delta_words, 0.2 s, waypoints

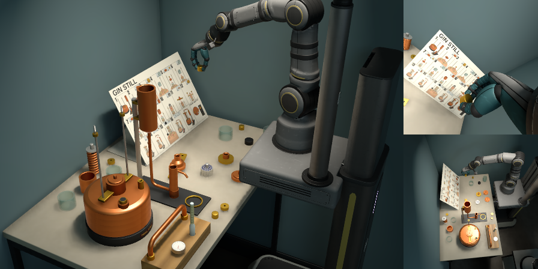R -7 773 1702, 0 100 0, -77 -1 63, 15, tips 13 23 104, 18 52 105, 3 50 105. Base. Camera 1841, 0 53 85, 100 0 0

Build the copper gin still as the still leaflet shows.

R left 23 up 38 near 56 ccw 1 close 14t500509498i500494498m501497499 B501500500
